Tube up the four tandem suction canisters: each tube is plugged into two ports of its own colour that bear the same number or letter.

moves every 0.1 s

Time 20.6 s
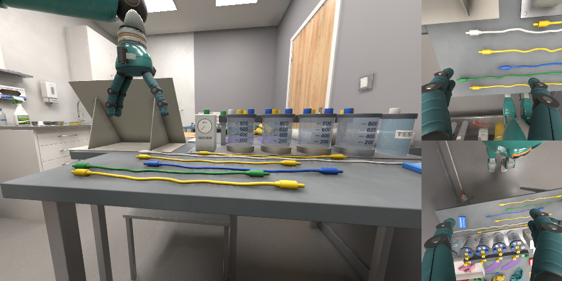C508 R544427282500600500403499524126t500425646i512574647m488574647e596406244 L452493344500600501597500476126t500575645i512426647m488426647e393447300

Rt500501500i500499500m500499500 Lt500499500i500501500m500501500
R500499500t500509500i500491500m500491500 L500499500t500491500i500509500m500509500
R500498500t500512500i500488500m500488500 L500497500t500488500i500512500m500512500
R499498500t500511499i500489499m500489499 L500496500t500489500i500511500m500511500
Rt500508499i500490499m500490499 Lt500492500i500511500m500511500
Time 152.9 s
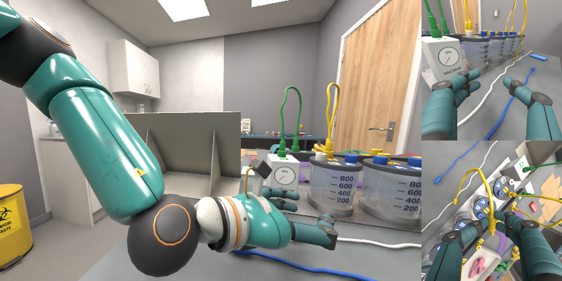C508 R610479319476591533452459578007t500488644i512511646m488512646e615433225 L542538307591516538539500408039t500529645i512472646m488473647e438478304

R510466497497518507500 L527503487500506500500
R505461499497509503500 L531507484500506500500
R501457500499503501500 L528502488501506499500
R500467500 L522503490500505500500e519502497
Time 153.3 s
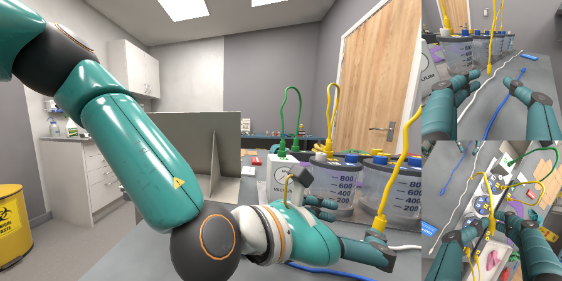C508 R613463318476591534470459586007t500488644i512511646m488512646e611429227 L554539302594515530531500405039t500529645i512472646m488472647e447481304

R500478500500500500500 L514502492
R500487500 L508501495500502500500
R500495500 L504501498
hold
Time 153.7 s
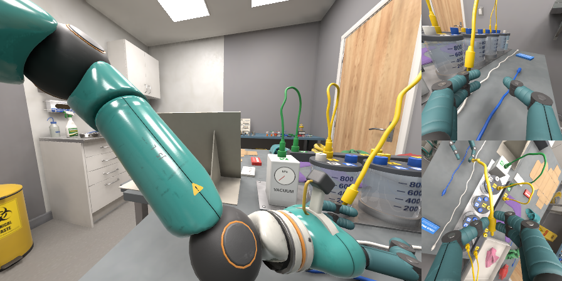C508 R613456318475591534470459586007t500488644i512511646m488512646e609427229 L559540299595516527527500404039t500529645i512472646m488472647e451481303

hold
hold
hold
hold
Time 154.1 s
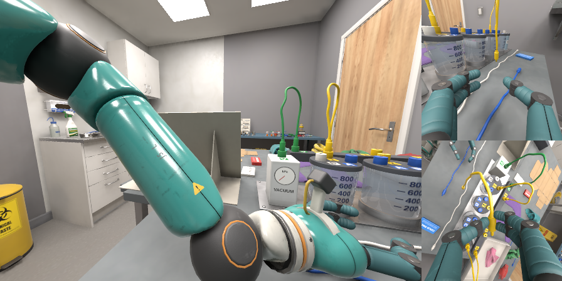C508 R613456318476591534470459586007t500488644i512511646m488513646e609427229 L559540299595516527527500404039t500529645i512472646m488472647e451481303

R500501501
hold
hold
hold
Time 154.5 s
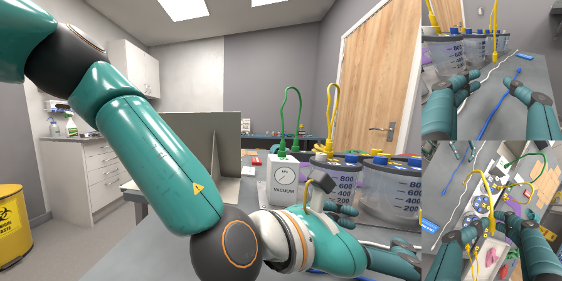C508 R613456318476591534470459586007t500488644i512511646m488513646e609427230 L559540299595516527527500404039t500529645i512472646m488472647e451481303

hold
hold
hold
hold
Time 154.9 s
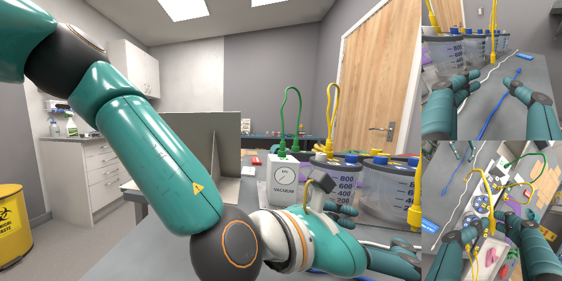C508 R613456318476591534470459586007t500488644i512511646m488513646e609427230 L559540299595516527527500404039t500529645i512472646m488472647e451481303

hold
hold
hold
hold
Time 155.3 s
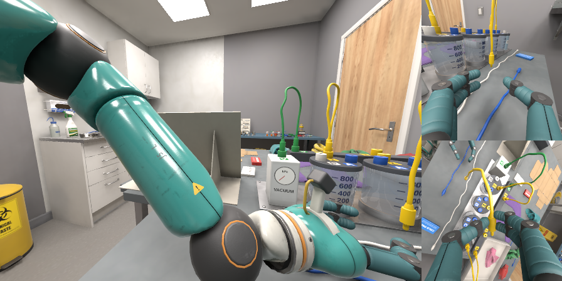C508 R613456318476591534470459586007t500488644i512511646m488513646e609427230 L559540299595516527527500404039t500529645i512472646m488472647e451481303

hold
hold
hold
hold
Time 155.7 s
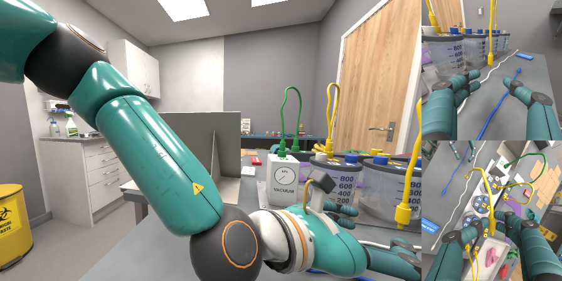C508 R613456318476591534470459586007t500488644i512511646m488513646e609427230 L559540299595516527527500404039t500529645i512472646m488472647e451481303

hold
hold
hold
hold
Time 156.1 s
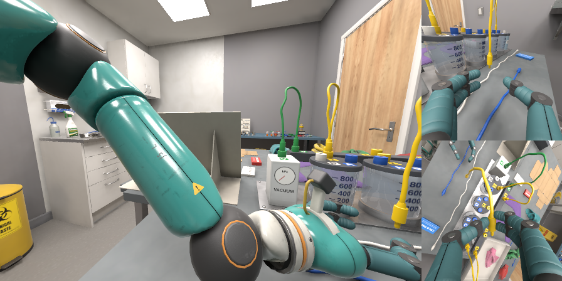C508 R613456318476591534470459586007t500488644i512511646m488513646e609427230 L559540299595516527527500404039t500529645i512472646m488472647e451481303

hold
hold
hold
hold
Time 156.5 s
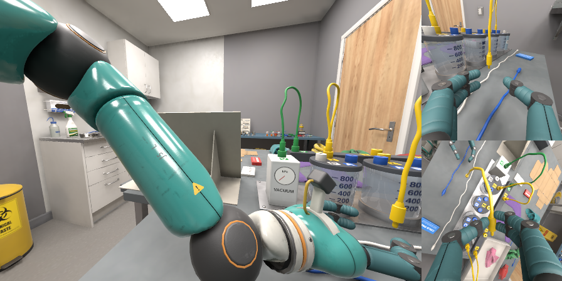C508 R613456318476591534470459586007t500488644i512511646m488513646e609427230 L559540299595516527527500404039t500529645i512472646m488472647e451481303

hold
L503499502
L508497504500500499500
L515495508500500498500
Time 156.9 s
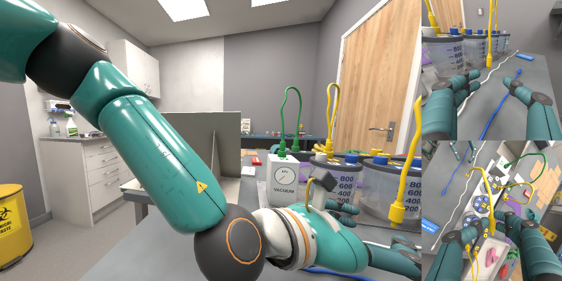C508 R613456318476591534470459586007t500488644i512511646m488513646e609427230 L560539300595515527527500404039t500529645i512472646m488472647e452481303

L521494510501500498500
L524493511501500498500
L524494510500500498500m500501500
L521498508t500494499i500504499m500505499
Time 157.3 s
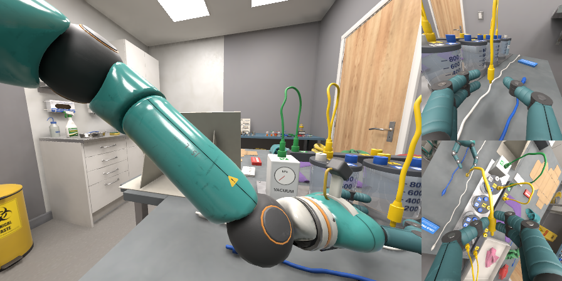C508 R613456318476591534470459586007t500488644i512511646m488513646e609427230 L570536305596512527527500404039t500529645i512472646m488473647e458483301

L518501506t500497500i500503500m500504500
L514501504i500501500m500501500
L509501503t500491498i500507499m500507499
L505500502t500498500i500502500m500502500
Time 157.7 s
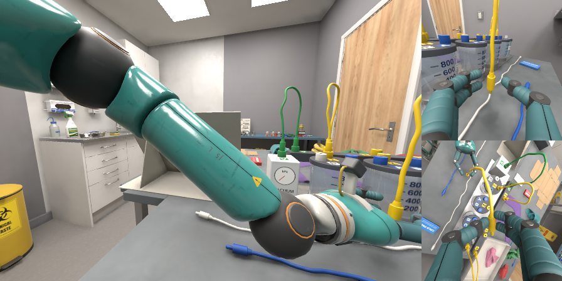C508 R613456318476591534470459586007t500488644i512511646m488513646e609427230 L576537307596512527527499404030t500524645i512476646m488477646e462484300

Lt500492498i500506499m500507498
L500500500t500503501i500499501m500498501
Lm500498501
Lm500497501
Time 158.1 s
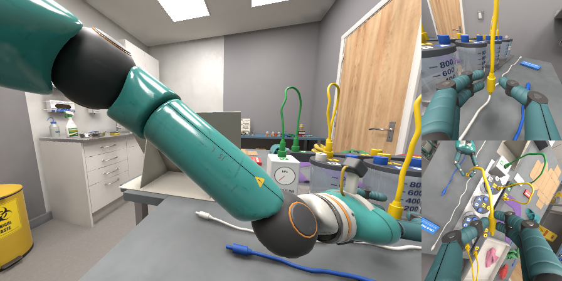C508 R613456318476591534470459586007t500488644i512511646m488513646e609427230 L577537307596512527527499404026t500522645i512478646m488479647e463484300

hold
L499500501500500502500t500498500i500502500m500502500
L498500502499500506500t500488496i500509497m500510497
L498499502498500507500t500496500i500505500m500505500
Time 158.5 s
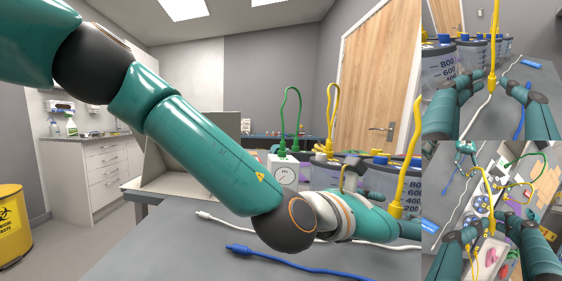C508 R613456318476591534470459586007t500488644i512511646m488513646e609427230 L576537307595516527527500404022t500520644i512480646m488481646e463482300

L499499501499500504500t500497501i500504500m500504500
L500501500t500500502i500502501m500502501
Lt500497501i500504501m500504501
R500500500 Lt500496500i500504500m500504500
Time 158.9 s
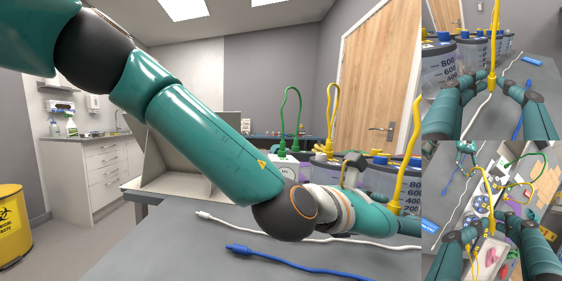C508 R613456318476591534470459586007t500488644i512511646m488513646e609427230 L576537307594519527527500404014t500516645i512485646m488485647e463479300

Lt500495500i500505500m500505500
Lt500500499i500503500m500501500
Lt500489495i500508497m500509497
Lt500478489i500516492m500517492
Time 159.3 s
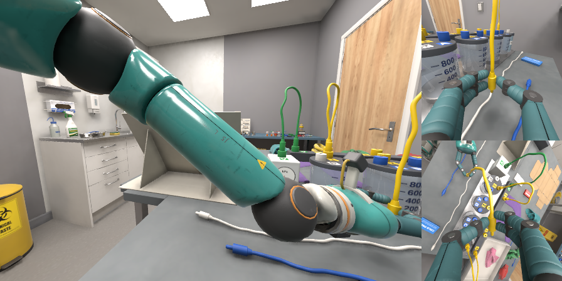C508 R613456318476591534470459586007t500488644i512511646m488513646e609427230 L576537307594519527527500404010t500515645i512487647m488487647e463479300

Lt500471484i500522489m500523489
Lm500522489
hold
hold
hold
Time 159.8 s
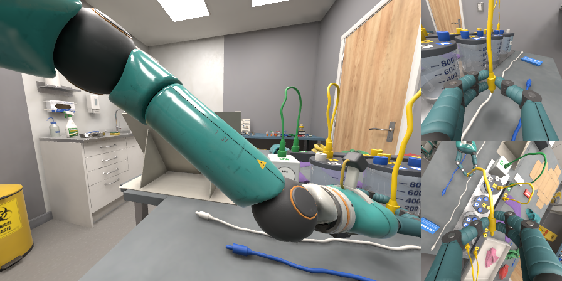C508 R613456318476591534470459586007t500488644i512511646m488513646e609427229 L576537307594519527527500404007t500512645i512488646m488488646e463479300

hold
L501500500
hold
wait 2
R498500500501497499500 L498498501
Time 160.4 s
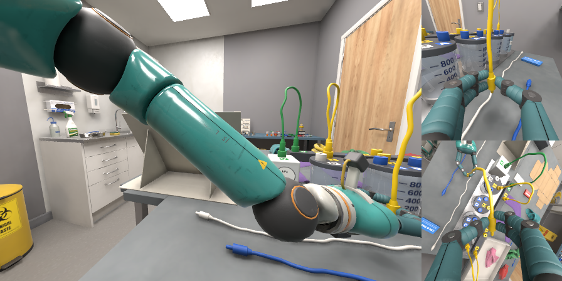C508 R613456318476591534470459586007t500488644i512511646m488513646e609427229 L577537307594519527527500404007t500512645i512488646m488488646e464479300

R496500500502494497500 L496496502
R493500499503488494500 L493492504500499500500
R489501499504483490500 L490489505500499499500
R486501500506478487500 L486486507500499499500
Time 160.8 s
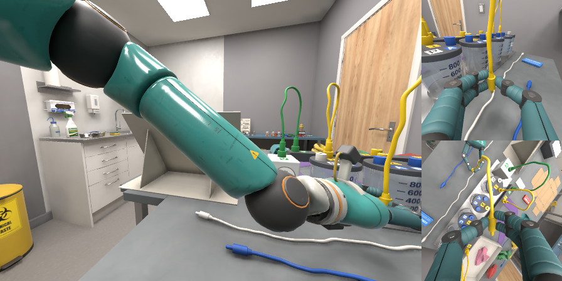C508 R610456318478591534452459578007t500488644i512511646m488513646e609427228 L573534309594519528528500404007t500512645i512488646m488488646e461477301

R484501500507474485500 L484483508501498499500
R482501500506472484500 L484482509501498499500
R482501500506472484500 L484483509500499499500
R483501500506472484500 L484482509500499498500
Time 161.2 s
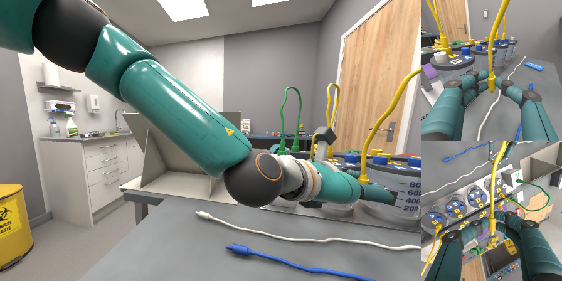C508 R603457318486592536417469547007t500488644i512511646m488513646e610426225 L566526313594517530530500405007t500512645i512488646m488488646e453471303

R483501499506472484500e500497494 L483482509
R483502499505472484500e499496496 L483482509500498499500
R483501499505472484500e500498496 L484482509500498499500
R483502499505472484500e501499496 L484484508500499499500
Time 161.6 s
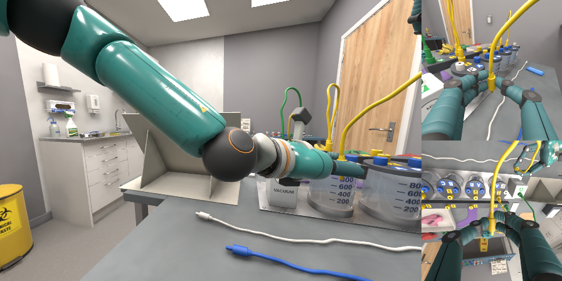C508 R596458317493592539401491505007t500488644i512511646m488513646e610425223 L559518317593515532533500405007t500512645i512488646m488488646e445465303

R483502500505472484500e501499495 L484484509500499499500
R482500499505472483500 L484480509501498498500
R483502499505473483500 L484482508
R483503500504473483500 L484484509500499499500
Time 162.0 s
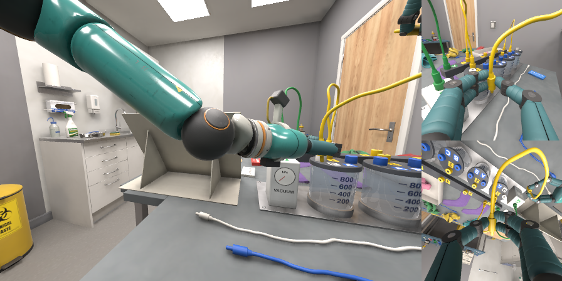C508 R588459317499589545408517464007t500488644i512511646m488513646e611425222 L552511320593513534535500406007t500512645i512488646m488488646e437460303

R483502500504472483500 L484483509500498499500
R483502499504473483500e499498498 L484482509500498499500
R484501499504473482500e499497497 L484482509501499498500e483487496
R484501499505474481500e500498498 L483482509501498498500e483488495
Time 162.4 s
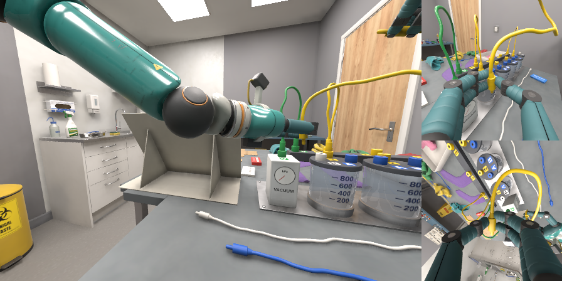C508 R581459317503586551439542433007t500488644i512511646m488512646e611424222 L544503324592511536537499407007t500512645i512488646m488488646e429454302

R484500500506475481500e500498497 L483480510
R486502500506476481500 L482482511500497499500
R487502501506477480500 L481481513501497498500
R487502501507477480500 L480480514502497498500
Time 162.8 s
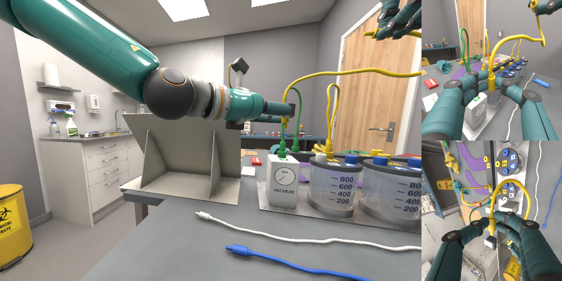C508 R575460318508579560482561423007t500488644i512511646m488512646e611424220 L536495329591509540541500409007t500512645i512488646m488488646e420450299

R487501502508478480500 L480479514502496498500
R489501502509479480500 L480478514503495497500
R490502502509480480500 L479478516503495497500
R489502502509480480500e501500496 L478477517503495497500
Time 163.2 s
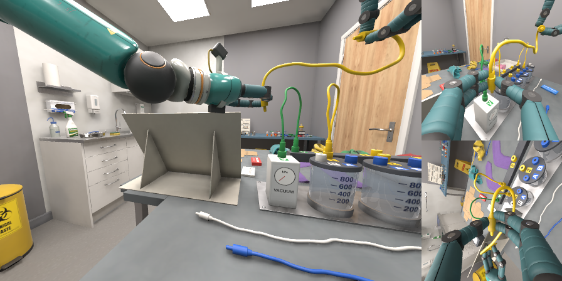C508 R570460319509568573526569433007t500488644i512511646m488512646e612425219 L527485336588504547547502412007t500512645i512488646m488488646e412447295

R488501503509481480500 L477476518503495497500
R485500504509482479500 L477478517503495497500
R482500505509483479500 L477479518503495497500
R477499506509484478500 L477480519502494498500
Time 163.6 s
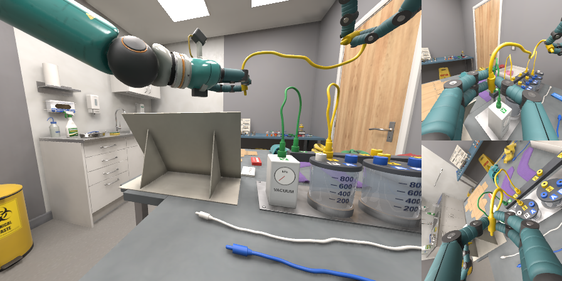C508 R563460321507554584564562454007t500488644i512511646m488512646e612425219 L517475344585498553553504415007t500512645i512488646m488488646e404445291

R472498507509485477500 L476481519502494498500
R465497509510487477500 L476484519502494498500
R459497510511488478500 L476487519502494499500
R455496511513489479500e472489528 L476486520502494499500
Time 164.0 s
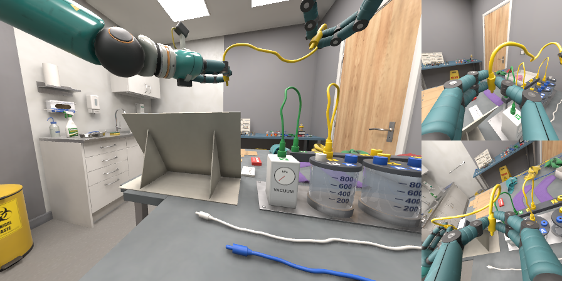C508 R548458325505539592589540478007t500488644i512511646m488513646e605422228 L506468352579494561561505421007t500512645i512488646m488488646e398444287

R453496511515490481500e468490530 L475486521502494499500
R451495511517490484500 L475486521502494499500
R451496512518489486500 L474486521502493499500e492498493
R452495513518489489500 L475485521502493499500e493497493
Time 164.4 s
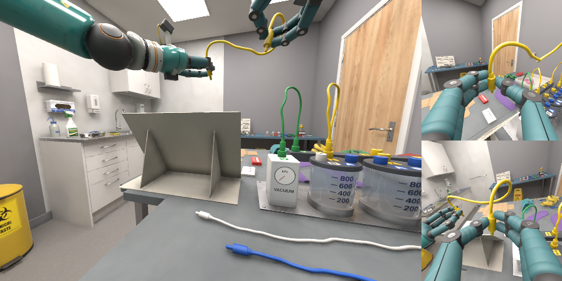C508 R527456330498514599598518500007t500488644i512511646m488513646e591420242 L495461362573491568568506427007t500512645i512488646m488488646e393443283

R453496512518490492500 L476486521502494499500e494497494
R454497512519490495500 L476488520502494499500
R455496512519490497500 L476487519502494499500
R462496510517492499500 L480488516502495499500
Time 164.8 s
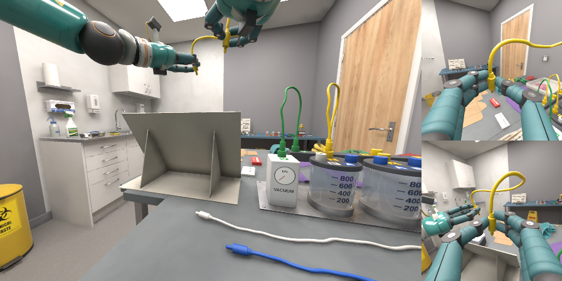C508 R506453335483488598598506518007t500488644i512511646m488513646e578425255 L484455371566488574575508434007t500512645i512488646m488488646e390442281

R470497507514493500500 L485491513502496499500
R480498505509495500500 L490494509
R489499503505497500500 L494497505501498500500
R495499501503499500500
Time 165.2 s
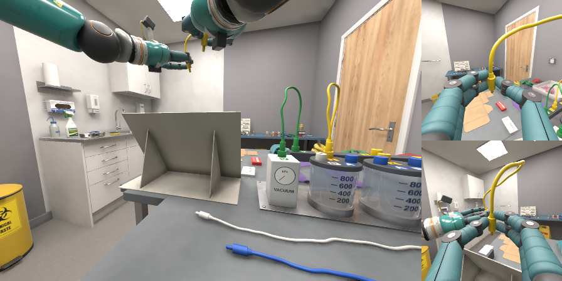C508 R496452338476473593597503525007t500488644i512511646m488513646e571431261 L479452375563486576578508438007t500512645i512488646m488488646e390443281

L500500500500500500500
hold
hold
hold
hold
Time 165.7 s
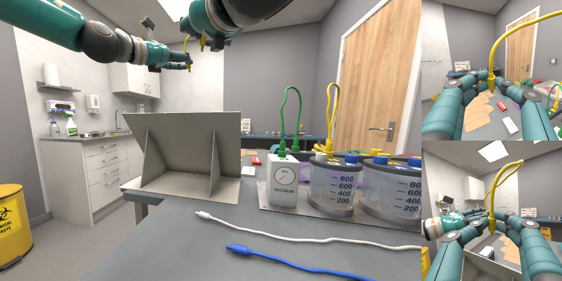C508 R495452338476472593597502526007t500488644i512511646m488513646e571431262 L479452375563486576578508438007t500512645i512488646m488488646e390443281

B499499496
B498495485
R501500500 B495490469
B492486454
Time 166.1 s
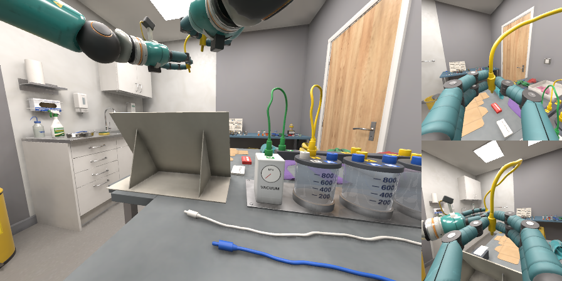C508 R495452338476473593597502526007t500488644i512511646m488513646e569431263 L479453375563486576578508437007t500512645i512488646m488488646e388443279

B490483443
B489480436
B488479432
B488480432
